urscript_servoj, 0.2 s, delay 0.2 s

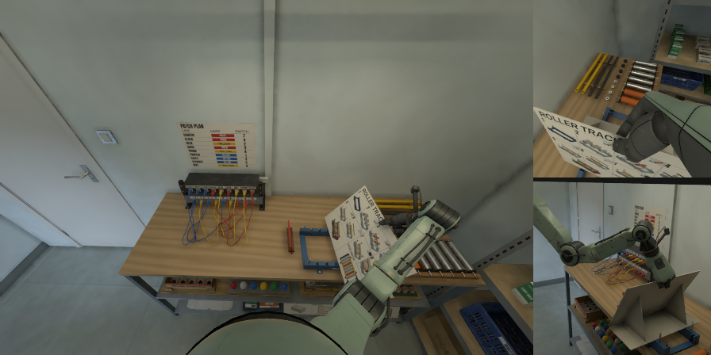R joints 53 40 79 12 -97 56, 569 -495 305, 47 45 -76, 1 -86 -50, 0, tips 20 44 149, 23 59 149, 8 53 85, -13 49 76. Torso joints 825. Base. Head 0 41. Camera 115 0 963, 75 0 -66, 0 -100 0
servoj([0.9316, 0.6934, 1.3833, 0.2144, -1.6951, 0.9770])
rq_move(255)
set_thumb([0.020, 0.044, 0.149])
set_index([0.023, 0.059, 0.149])
set_middle([0.008, 0.053, 0.085])
set_ring([-0.013, 0.049, 0.076])
set_torso([0.825])
set_base([0.000, 0.000, 0.0000])
set_head([0.0043, 0.7221])

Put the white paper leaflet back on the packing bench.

servoj([0.8703, 0.6025, 1.5997, 0.1203, -1.7243, 0.9949])
set_thumb([0.023, 0.069, 0.139])
set_index([0.027, 0.035, 0.139])
set_middle([0.008, 0.053, 0.080])
set_ring([-0.013, 0.049, 0.072])
set_base([0.000, 0.000, -0.0001])
